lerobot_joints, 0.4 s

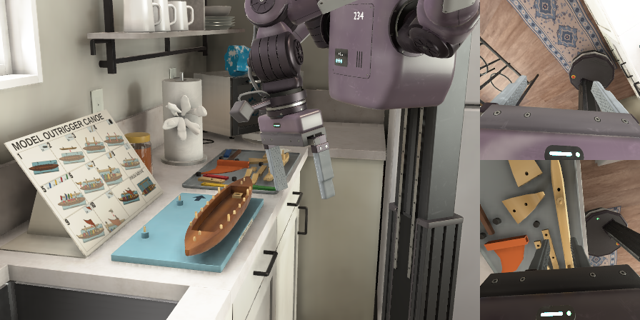R joints 58 138 -105 121 -47 4 21, 74 -542 112, 0 1 -100, -76 65 0, 34. L joints 131 50 -141 104 -80 23 144, 426 348 233, -18 12 -98, 19 -97 -16, 110. Torso joints 891. Base. Camera 803 1086 487, -33 -91 -25, -94 34 0
{"right_j1.pos": 57.7, "right_j2.pos": 138.3, "right_j3.pos": -104.9, "right_j4.pos": 120.5, "right_j5.pos": -46.6, "right_j6.pos": 3.8, "right_j7.pos": 20.6, "right_grip.pos": 31, "left_j1.pos": 131.1, "left_j2.pos": 49.8, "left_j3.pos": -141.2, "left_j4.pos": 104.2, "left_j5.pos": -80.2, "left_j6.pos": 22.6, "left_j7.pos": 144.1, "left_grip.pos": 100, "t1.pos": 891.4, "forward.pos": 0.0, "left.pos": 0.0, "turn_left.pos": 0.0}

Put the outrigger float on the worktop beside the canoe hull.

{"right_j1.pos": 60.5, "right_j2.pos": 132.4, "right_j3.pos": -116.1, "right_j4.pos": 115.0, "right_j5.pos": -38.5, "right_j6.pos": 0.0, "right_j7.pos": 14.4, "right_grip.pos": 31, "left_j1.pos": 131.2, "left_j2.pos": 49.7, "left_j3.pos": -141.2, "left_j4.pos": 104.1, "left_j5.pos": -80.3, "left_j6.pos": 22.6, "left_j7.pos": 144.0, "left_grip.pos": 100, "t1.pos": 890.7, "forward.pos": -0.2, "left.pos": 0.0, "turn_left.pos": 0.0}
